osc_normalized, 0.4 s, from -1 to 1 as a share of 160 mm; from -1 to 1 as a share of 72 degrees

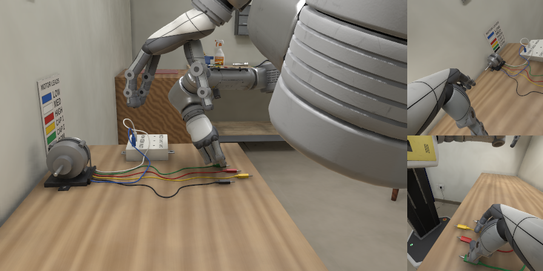R 530 -122 830, -48 -11 -87, -22 98 0, 10, tips 17 32 122, 18 70 123, 7 47 80, -11 43 71. L 583 183 1056, 0 0 -100, -100 0 0, 104, tips 9 10 133, 25 -112 135, 6 -113 135, -11 -113 131. Camera 429 696 1157, 18 -94 -29, -98 -20 2

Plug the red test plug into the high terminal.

[-0.002, 0.000, -0.008, 0.002, 0.003, -0.002, 0.80, 0.000, 0.000, 0.000, 0.000, 0.000, 0.000, 0.000, 0.000, 0.000, 0.000, 0.000, 0.000, 0.000, 0.000, 0.000, 0.000, 0.000, 0.000, -1.00, 0.000, 0.000, 0.000, 0.000, 0.000, 0.000, 0.000, 0.000, 0.000, 0.000, 0.000, 0.000]
